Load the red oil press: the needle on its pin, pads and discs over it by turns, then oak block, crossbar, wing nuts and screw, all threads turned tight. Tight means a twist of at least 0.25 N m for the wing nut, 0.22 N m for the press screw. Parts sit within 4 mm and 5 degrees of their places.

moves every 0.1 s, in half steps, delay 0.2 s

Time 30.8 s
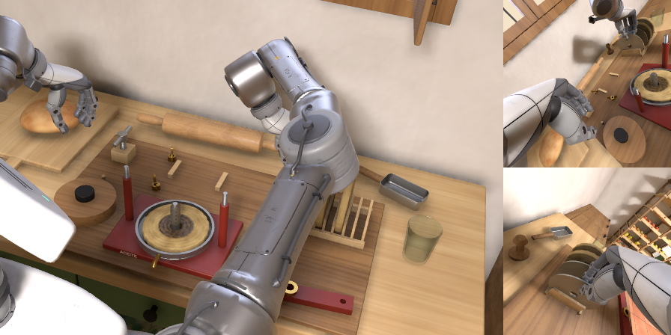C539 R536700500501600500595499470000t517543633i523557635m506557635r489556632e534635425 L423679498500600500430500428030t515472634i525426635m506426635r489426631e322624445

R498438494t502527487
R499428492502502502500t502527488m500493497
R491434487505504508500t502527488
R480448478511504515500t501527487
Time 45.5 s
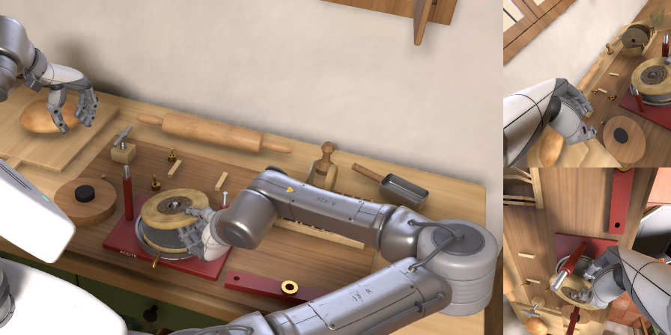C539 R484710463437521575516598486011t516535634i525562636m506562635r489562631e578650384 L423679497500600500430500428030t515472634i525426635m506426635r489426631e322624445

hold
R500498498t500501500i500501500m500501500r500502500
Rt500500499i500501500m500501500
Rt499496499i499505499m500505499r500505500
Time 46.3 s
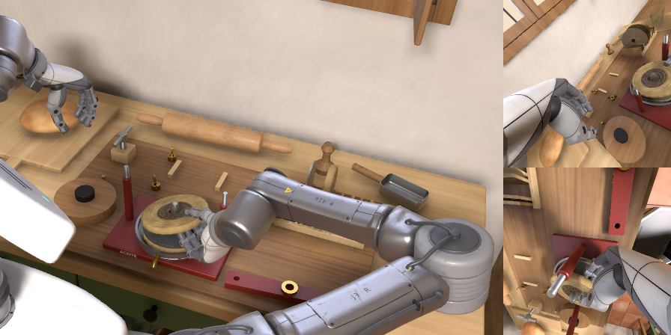C539 R485711463437521575516598485024t515530634i524571635m506571635r489569632e578650385 L423679497500600500430500428030t515472634i525426635m506426635r489426631e322624445

R520506475t500501500i500499500m500498500
R522508472i500498501e510498473
R520506473500500498500i500501501m500499500r500497500e510494475
R513494481496498496500t501504500i500498500r500496500e505486484
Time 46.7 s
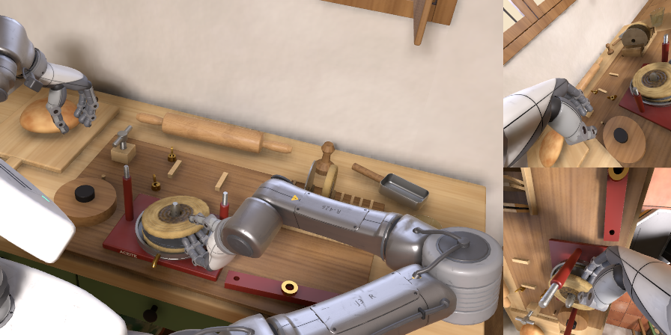C539 R488712458437521575516598486023t515532634i525571635m506571636r489570632e581650379 L423679497500600500430500428030t515472634i525426635m506426635r489426631e322624445

R509474489493496491500i500495500e498472494
R504444494489494483500e490450505
R500416500484490475500t500499500i500499500m500499500e479432516
R498394504478488468500t500506499i499497499m500496499
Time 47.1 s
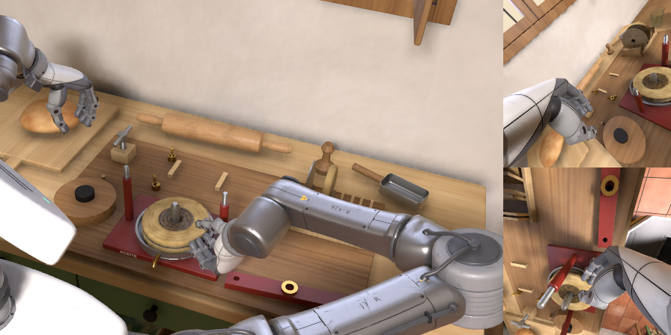C539 R491707455437529572523595481017t516535634i525567636m506571636r489566632e580643377 L423679497500600500430500428030t515472634i525426635m506426635r489426631e322624445

R500384506475486464500t500499501i500498500m500498500
R513398515475484462500t500500501m500496500
R530420528475484462500t500505498i500496499m500498499
R553454546475486464500t500501500i500499500m500498500
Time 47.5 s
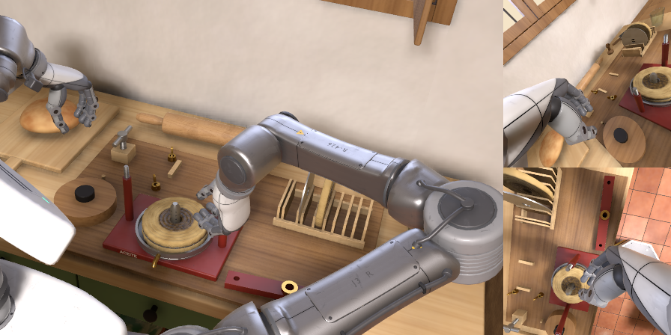C539 R493686457442557558549581469014t516536635i525565635m506567635r489566632e573627383 L423679497500600500430500428030t515472634i525426635m506426635r489426631e322624445

R570484561475486464500t500499500i500501500
R583504570475486462500e456488557
R589514573477486460500e451490561
R589516573477486460500
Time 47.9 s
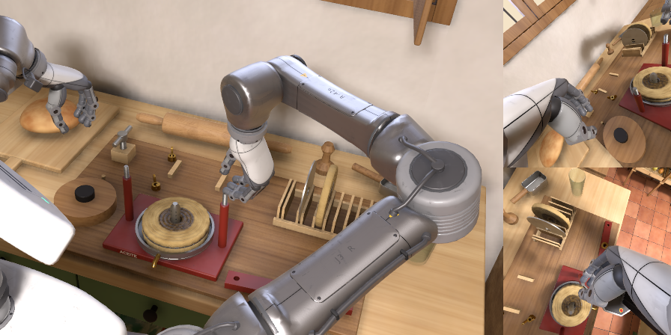C539 R507682468455581538572558462012t516537634i525565635m506566635r489566632e565622393 L423679497500600500430500428030t515472634i525426635m506426635r489426631e322624445

R591516575477486460500
R591518575477486460500
R589518573477486460500
R579516566479488464500
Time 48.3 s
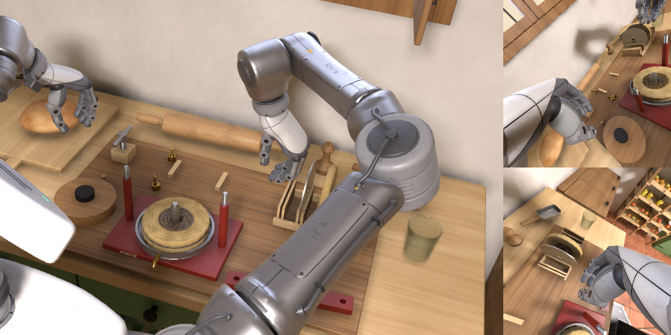C539 R528686484476596517589529464013t516536634i525565635m506566635r489566632e553622407 L423679497500600500430500428030t515472634i525426635m506426635r489426631e322624445

R570514555482490469500
R549512538490492475500
R531508520495496484500
R516502507499498492500
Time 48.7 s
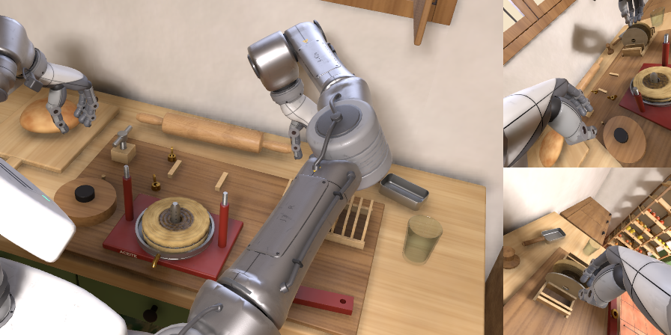C539 R543689495496600501595504469013t516536634i525565635m506566635r489566632e540626418 L423679498500600500430500428030t515472634i525426635m506426635r489426631e322624445

R506500500
R502500498
hold
hold
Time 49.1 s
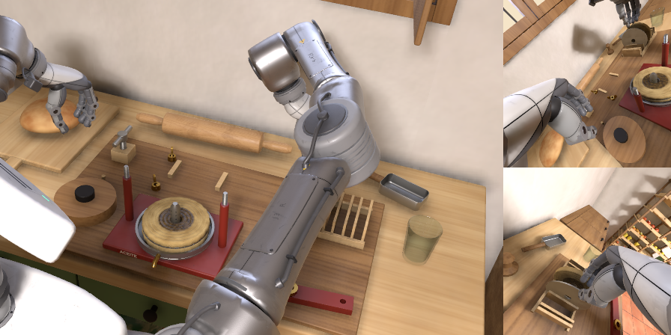C539 R545690497499600500595501470013t516536634i525565635m506566635r489566632e539627420 L423679497501600500430500428030t515472634i525426635m506426635r489426631e322624445

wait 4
R502504496
R502512494
R502524494500500498500
R502532494
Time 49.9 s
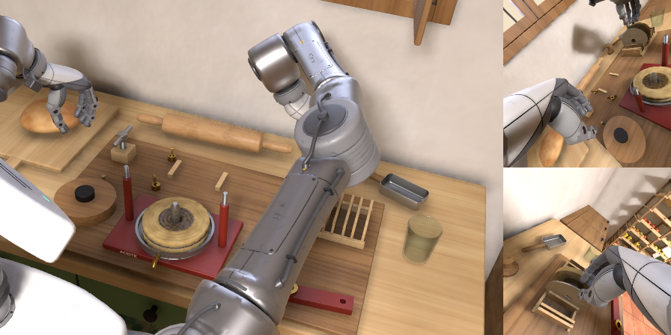C539 R545691497500600501595501470013t516536634i525565635m506566635r489566632e539628420 L423679497501600500430500428030t515472634i525426635m506426635r489426631e322624445

R502534496
R502534496t500501500i500499500m500498500r500498500
R500526496t501504500i500496500m500495500r500495500
R500516496m500496500r500494500
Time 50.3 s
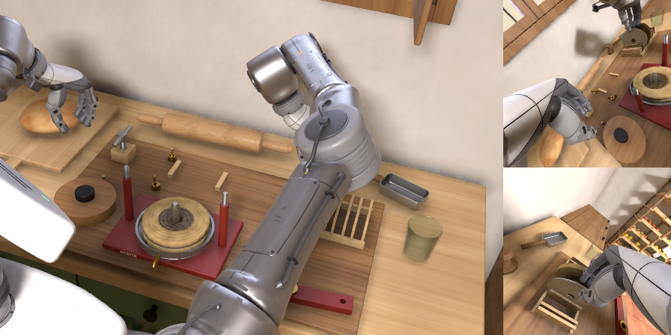C539 R546698496501600501595500470012t516536634i525565635m506565635r489566632e540631420 L423679497501600500430500428030t515472634i525426635m506426635r489426631e322624445

R502508496500500500500t501504500i500495500m500496500r500494500
Rt500503500i500495500m500496500r500494500
Rt500501500i500495500m500499501
Rm500501500
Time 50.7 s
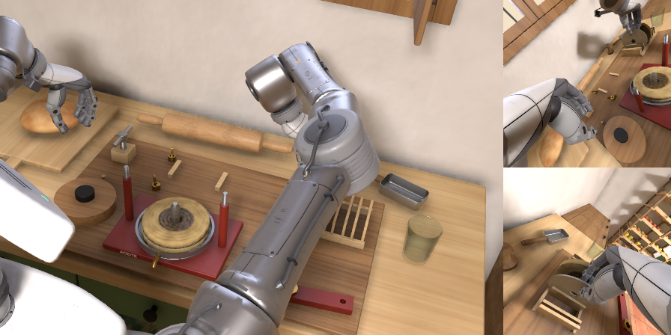C539 R545701496501600500595499470002t517540634i525560635m506558635r489559632e540632421 L423679497501600500430500428030t515472634i525426635m506426635r489426631e322624445

Rt501511496i499495498m500498499r500497499
Rt503523491i498490495m500495497r500496498
Rt504531486i497486493m500492496r500495498
R502492498t503529487
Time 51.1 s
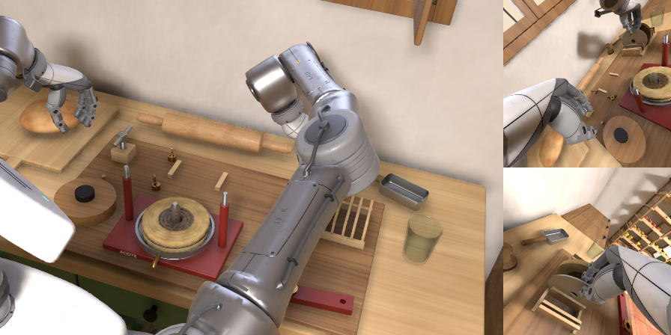C539 R546701496501600500595499470000t517542634i525556635m506557635r489556632e540632421 L423679497501600500430500428030t515472634i525426635m506426635r489426631e322624445

R502480498t503529487i497486493m499492496r500495498
R500462496t503528487r500494497
R498446496t503528487
R496430494t503528487
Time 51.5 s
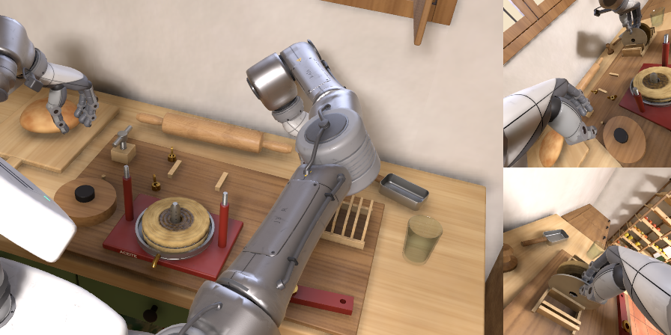C539 R546698496501600500595499470000t517543634i525556635m506557635r488556632e540631420 L423679498500600500430500428030t515472634i525426635m506426635r489426631e322624445

R495428492502502504500t503528487
R483438485507504511500t503528487
R468456476515506519500t503528487i497485493r501496498
R452472464520510530500t503528487r501497499
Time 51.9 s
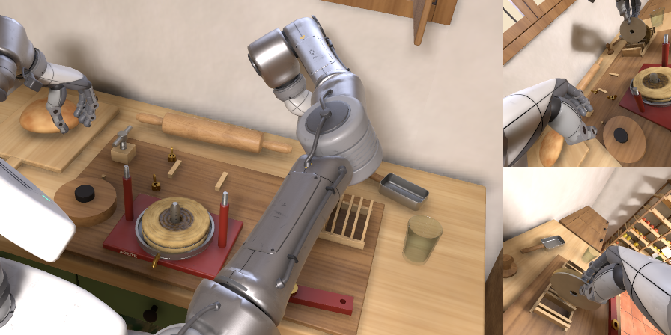C539 R544684495497600503595503469000t517543634i525557635m506556634r488554631e540624417 L423679497501600500430500428030t515472634i525426635m506426635r489426631e322624445

R441484456525512538500t503528487r500497499
R434490449529512542500t503528487e566498443
R430492449529512542500t503528487i495485493r500496498
R428494449529512544500t503528486
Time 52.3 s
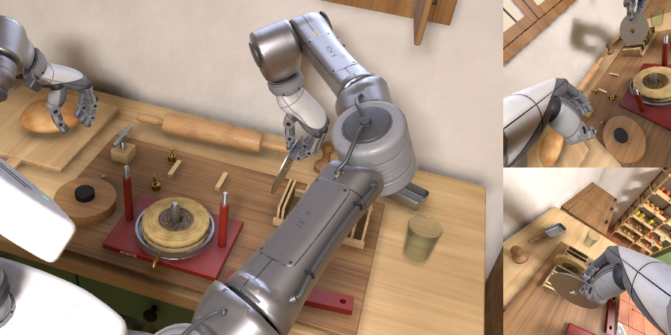C539 R530680488474594522588532465000t517543634i526557635m506556634r489555631e553621406 L423679497501600500430500428030t515472634i525426635m506426635r489426631e322624445

R428496449529510544500t503528487
R428496449529510544500t502528486r500498499
R426496448529512544500t502528486i498483492
R425496450529512544500t502528486r500499500
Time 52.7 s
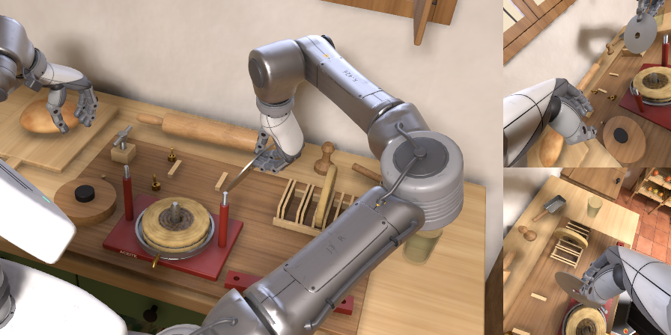C539 R513679478451575545570564469000t517543634i524558635m506556634r489553630e566624392 L423679497501600500430500428030t515472634i525426635m506426635r489426631e322624445

R423498450529510546500t502528487
R423500450529510544500t502529486i496485493e535528454
R425504452529510544500t502529486r500496498e527524462
R435514459529510540500t502529486
